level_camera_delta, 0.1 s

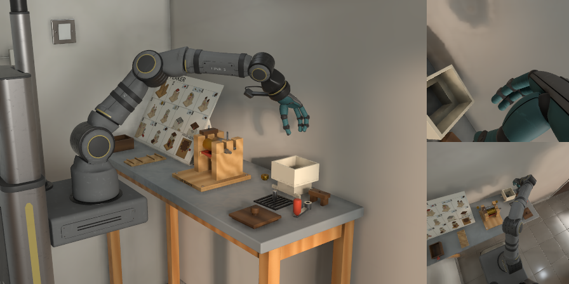R 231 407 1519, 16 97 -19, 76 0 65, 42, tips 13 12 105, 18 66 105, 3 67 105. Base. Camera 610, 0 28 96, 100 1 0

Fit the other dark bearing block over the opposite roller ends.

R534534470498498497500t500500500i500499500m500500500 B500500500
